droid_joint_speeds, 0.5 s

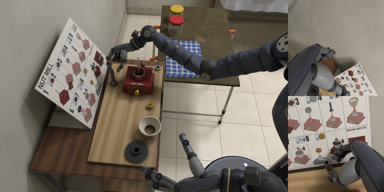R joints 39 23 25 65 40 -69 12, 687 -453 102, 36 61 -70, 86 -51 0, 32, tips 15 24 124, 23 70 125, 6 72 125, -10 40 66, -21 39 59. L joints 34 20 -15 137 23 -84 119, 534 100 363, 54 -84 -9, -79 -54 29, 96, tips 15 12 123, 21 -106 124, 4 -106 125, -13 -107 122, -28 -104 102. Torso joints 710. Base. Camera 598 330 900, -4 -60 -80, -100 7 -1

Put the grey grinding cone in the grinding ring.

[0.00, 0.00, 0.00, 0.00, 0.00, 0.00, 0.00, 0.66, 0.000, -0.012, 0.000, 0.001, 0.003, 0.000, 0.000, 0.000, 0.000, -0.001, 0.000, 0.002, 0.000, 0.001, 0.003, 0.00, 0.00, 0.00, 0.00, 0.00, 0.00, 0.00, 0.00, 0.000, 0.000, 0.000, 0.000, 0.000, 0.000, 0.000, 0.000, 0.000, 0.000, 0.000, 0.000, 0.000, 0.000, 0.000, 0.000, 0.000, 0.000, 0.000]
